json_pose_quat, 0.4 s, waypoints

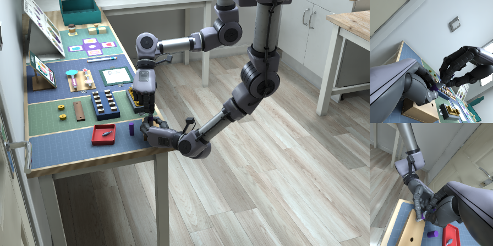R 297 -83 120, -1 0 -100, 23 97 -1, 4, tips 15 38 124, 21 57 125, 5 57 125, -11 40 60, -27 38 55. L 298 -78 75, 14 -99 0, -99 -14 0, 10, tips 15 -34 124, 21 -59 126, 5 -59 125, -12 -43 55, -28 -40 51. Base. Camera 444 1184 854, -18 -83 -53, -98 21 1
{"right": {"position": [0.297, -0.083, 0.120], "rotation": [0.007, -0.114, -0.993, 0.003], "gripper": 0.004, "thumb": [0.015, 0.038, 0.124], "index": [0.021, 0.057, 0.125], "middle": [0.005, 0.057, 0.125], "ring": [-0.011, 0.040, 0.060], "little": [-0.027, 0.038, 0.055]}, "left": {"position": [0.298, -0.078, 0.075], "rotation": [0.466, 0.532, -0.464, 0.534], "gripper": 0.010, "thumb": [0.015, -0.034, 0.124], "index": [0.021, -0.059, 0.126], "middle": [0.005, -0.059, 0.125], "ring": [-0.012, -0.043, 0.055], "little": [-0.028, -0.040, 0.051]}, "base": [0.000, 0.000, 0.000]}

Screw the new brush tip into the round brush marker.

{"right": {"position": [0.297, -0.081, 0.120], "rotation": [0.004, -0.503, -0.864, 0.002], "gripper": 0.000, "thumb": [0.016, 0.051, 0.119], "index": [0.020, 0.050, 0.123], "middle": [0.005, 0.050, 0.122], "ring": [-0.011, 0.041, 0.058], "little": [-0.027, 0.039, 0.053]}, "left": {"position": [0.297, -0.078, 0.074], "rotation": [0.465, 0.533, -0.464, 0.533], "gripper": 0.000, "thumb": [0.017, -0.060, 0.114], "index": [0.021, -0.043, 0.120], "middle": [0.005, -0.046, 0.119], "ring": [-0.012, -0.043, 0.056], "little": [-0.027, -0.040, 0.050]}}
